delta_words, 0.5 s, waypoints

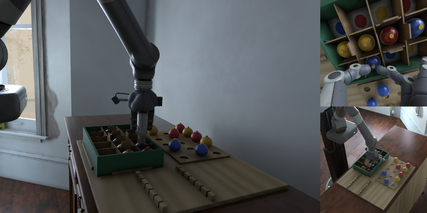R -52 252 776, 0 100 0, -7 0 100, 13, tips 0 -19 158, 30 122 159, 0 17 160, -30 122 159. Base. Camera 1277, 1 17 99, 100 -5 0

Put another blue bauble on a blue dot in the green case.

R right 19 up 42 away 8 tipaway 0 open 1t500500500i500502498m500500500r500502499 B500500500
